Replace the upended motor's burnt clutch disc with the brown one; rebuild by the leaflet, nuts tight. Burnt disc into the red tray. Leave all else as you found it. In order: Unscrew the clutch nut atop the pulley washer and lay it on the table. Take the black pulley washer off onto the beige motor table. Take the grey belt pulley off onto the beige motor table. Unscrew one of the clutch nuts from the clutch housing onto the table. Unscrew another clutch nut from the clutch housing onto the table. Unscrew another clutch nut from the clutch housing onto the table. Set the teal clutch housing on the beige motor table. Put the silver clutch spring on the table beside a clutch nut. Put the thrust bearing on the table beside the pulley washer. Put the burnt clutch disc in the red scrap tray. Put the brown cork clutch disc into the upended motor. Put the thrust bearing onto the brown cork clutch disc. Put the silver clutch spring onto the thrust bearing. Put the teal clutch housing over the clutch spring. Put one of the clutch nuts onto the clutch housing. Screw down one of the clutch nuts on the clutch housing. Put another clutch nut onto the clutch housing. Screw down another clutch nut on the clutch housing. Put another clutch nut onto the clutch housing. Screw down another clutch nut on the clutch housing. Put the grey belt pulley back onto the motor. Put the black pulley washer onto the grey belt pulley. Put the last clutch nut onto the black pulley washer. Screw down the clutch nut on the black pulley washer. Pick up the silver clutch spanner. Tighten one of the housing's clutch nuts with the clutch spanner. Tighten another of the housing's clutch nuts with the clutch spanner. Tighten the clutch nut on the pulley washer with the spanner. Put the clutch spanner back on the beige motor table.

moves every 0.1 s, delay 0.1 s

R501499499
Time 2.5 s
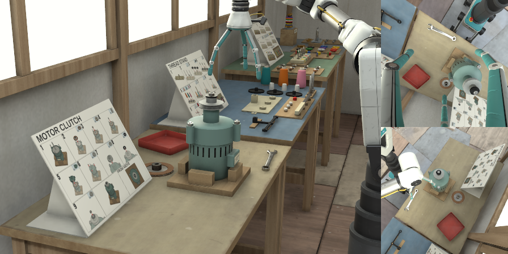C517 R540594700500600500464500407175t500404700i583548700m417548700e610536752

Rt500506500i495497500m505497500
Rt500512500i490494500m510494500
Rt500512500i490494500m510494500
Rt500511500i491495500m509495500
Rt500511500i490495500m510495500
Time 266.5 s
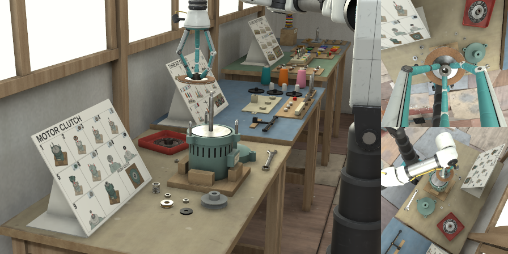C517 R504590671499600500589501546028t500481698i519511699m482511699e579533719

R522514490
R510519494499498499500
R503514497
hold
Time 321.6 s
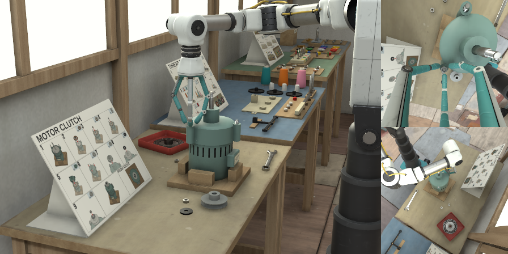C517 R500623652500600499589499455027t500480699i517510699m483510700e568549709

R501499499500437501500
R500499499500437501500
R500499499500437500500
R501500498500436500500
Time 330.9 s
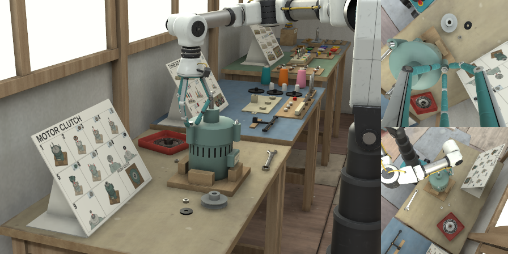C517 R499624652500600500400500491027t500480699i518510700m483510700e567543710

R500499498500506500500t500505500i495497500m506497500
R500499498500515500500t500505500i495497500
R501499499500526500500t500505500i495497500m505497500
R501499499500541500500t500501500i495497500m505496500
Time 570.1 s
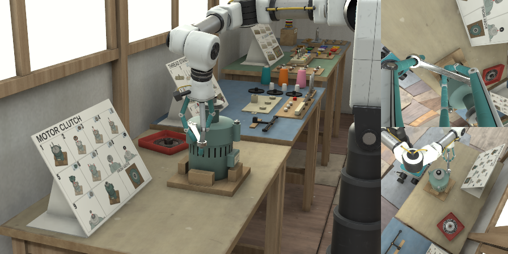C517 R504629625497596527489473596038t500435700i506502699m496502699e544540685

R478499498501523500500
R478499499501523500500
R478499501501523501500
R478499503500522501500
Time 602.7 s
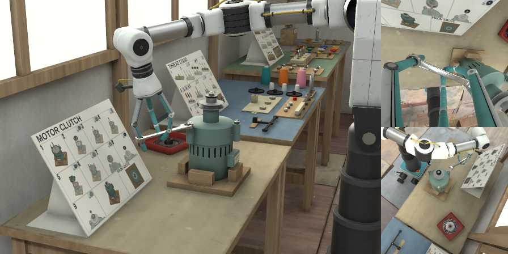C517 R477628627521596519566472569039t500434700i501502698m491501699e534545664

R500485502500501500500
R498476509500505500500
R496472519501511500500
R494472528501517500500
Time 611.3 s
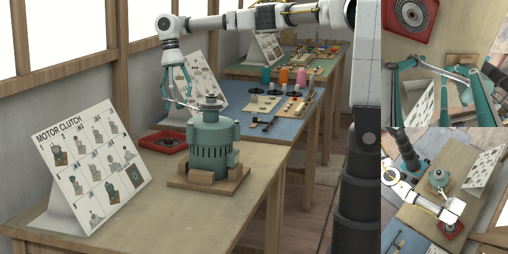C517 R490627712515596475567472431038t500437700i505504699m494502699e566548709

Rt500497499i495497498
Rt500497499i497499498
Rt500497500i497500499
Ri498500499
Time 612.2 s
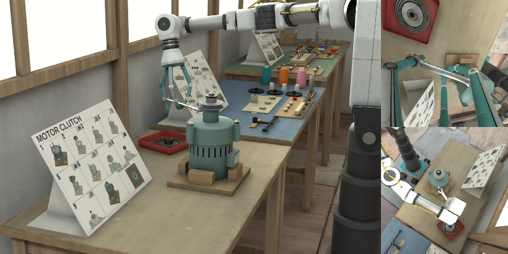C517 R490627712515596475566472431039t500435700i504504699m494502699e566548709

R501498496501505496500i497499499
Rt500500499i498498499m504499499
Rt500498499
Rt500498499i498499499
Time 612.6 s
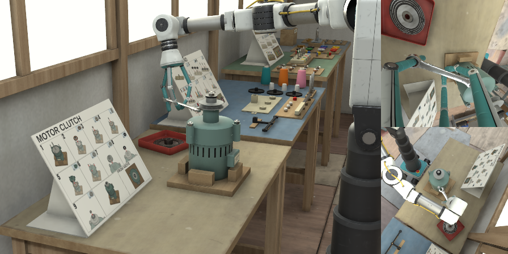C517 R490628712518595475561470427038t500436700i504504699m493502699e564548707

hold
hold
R500499496500498500500
R498500493500496499500t500501501
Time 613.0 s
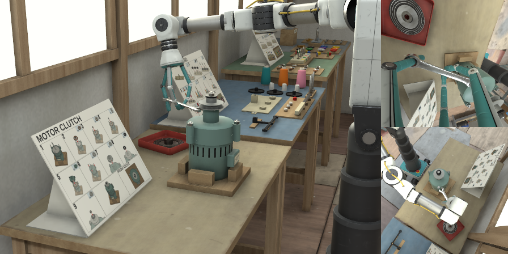C517 R490628711518595475561470427039t500434699i505503699m494502699e564548707

R496500492500494499500t500502501
R495500491500494500500t500502501
R495500491500493500500i496499499m506500499
R496500492500494500500i494498498m508500498
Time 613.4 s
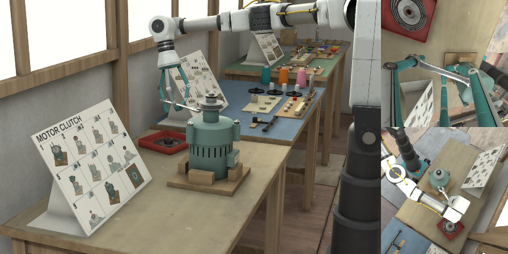C517 R488628709520595476566469431039t500435700i505503699m494502699e561548704

R499500492500495500500i493499497
R502499492500496500500i495499498m504500498
R505499493t500501500i496499499m503499499
R506498495t500500499i497499499m502499499
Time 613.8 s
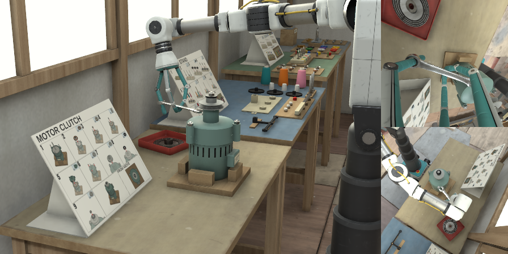C517 R488629707522595477570469435038t500435700i505504699m495502699e559548702

R505498496t500499499
R505498497m504500499
R505498499i495499498m505500498
R505499501t500501500i493499498m503500499
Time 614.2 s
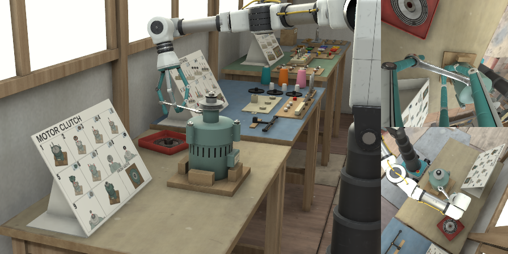C517 R489629706522595478570469436039t500434699i505503699m495501699e561549704

R506498502500501500500t500502501i493500498
R507498503500502500500t500503501i496500499m505501499
R508498503500504500500t500503501i498500499m504501499
R508498503500505500500t500504501m507501498
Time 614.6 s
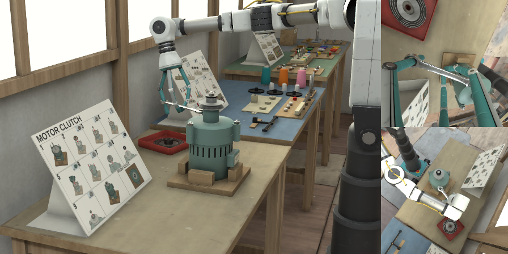C517 R490629708521595477569469435039t500433699i503503698m493501699e563549706

R510498501500506500500m508501498
R510498500500507500500t500505501
R509499498t500505500
hold
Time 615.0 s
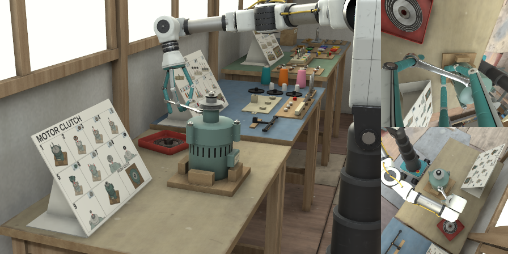C517 R493628709519595476563469429040t500433700i504503698m494501699e567549709

hold
hold
hold
R501498498
R498497501
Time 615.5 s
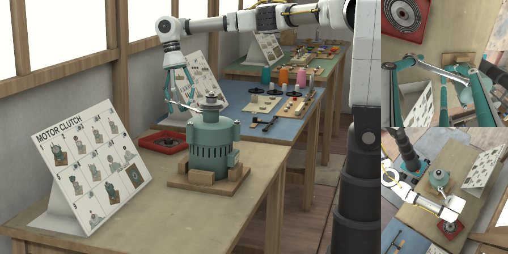C517 R493629709519595475563469428040t500432699i504503698m494501699e568549710

R494495503
R491494505
R493495505
hold
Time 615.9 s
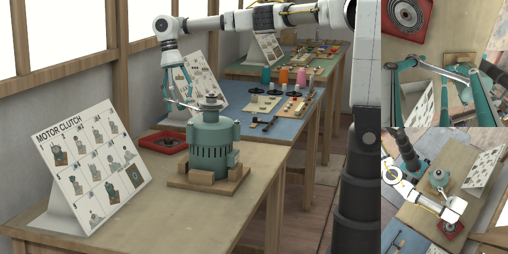C517 R491627711519595475563469429037t500437700i505504699m495503699e564548707

R500498500m502499499
hold
hold
Ri497499499
Rt500498500i498498499
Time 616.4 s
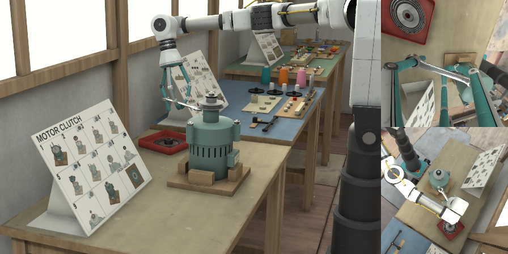C517 R490627711519595475563469429037t500437700i505504699m495502699e563548706

Rt500496499
Rt500495499
Rm504500498
Rt500499500i496499499m506501498
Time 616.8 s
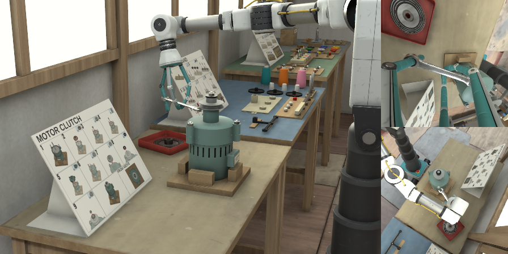C517 R490627711519595475563469429040t500433699i506502699m495501699e563548706

Rt500503501i494500499m507501498
Rt500505501i495500499m507501498
Rt500506501i496500499m505500499
Rt500505500m503499499
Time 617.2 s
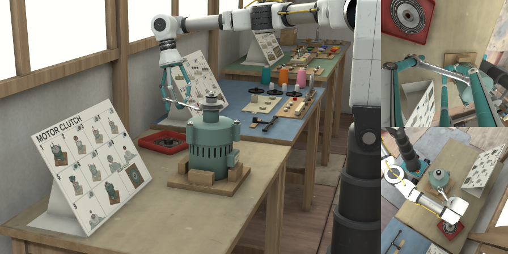C517 R490627711519595475563469429038t500435700i506503699m496503698e563548706

Ri497499499m502499500
Rt500501499m502499499
Rt500498499m502499499
Rt500495499
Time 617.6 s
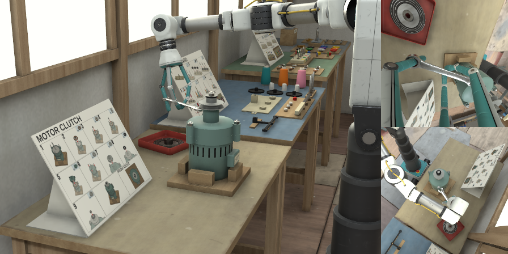C517 R490627711519595475563469429037t500438700i506503699m495502699e563548706

Rt500495500
hold
Rt500500501
Rt500503501i495500498m504501499
R502499498500501500500t500505501i493500498m506502498
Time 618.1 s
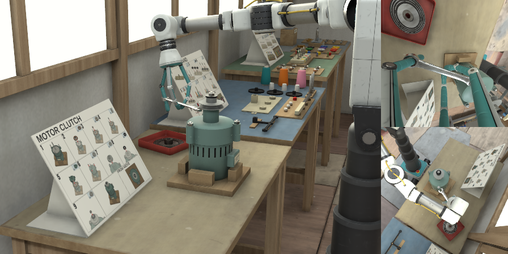C517 R490627711519595475563469429040t500433700i506502699m495501698e563548706

R502500498500503500500t500506501i492500498m507501498
R503500498499504499500t500505500i495499498m504500499
R503500497499504499500t500502499i497498498m502499499
Rt500498499i497498499
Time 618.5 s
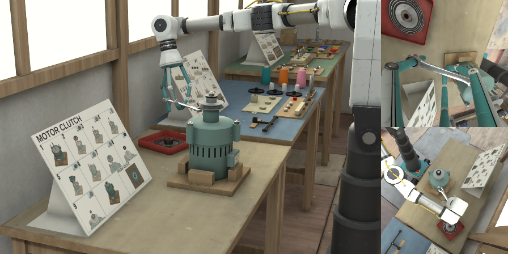C517 R490628711519595474560468427037t500437700i505504699m495503699e563548706

Rt500497499i498498499
Rt500497499
Rt500497500
Rt500499500i497500499
Rt500501501
Rt500503501i496500498
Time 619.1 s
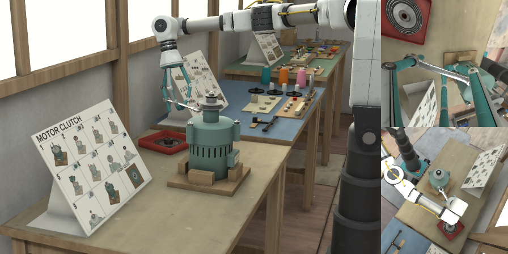C517 R490628711519595473559467426040t500433699i506502699m495502698e563549706

R500498497500499500500t500503501i497500499
R498499494500497500500t500504501i495500499
R496499492500495500500t500504500i495499498
R495499491500494500500t500502500i493499498
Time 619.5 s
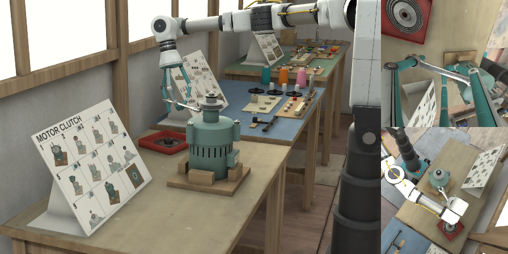C517 R490628710519594474561467428038t500436700i505503699m495502698e562549705

R495499491500494500500t500500499
R495500492500494501500t500498499i497499499
R498500491500494501500i498499499
R501499492500495500500t500498499
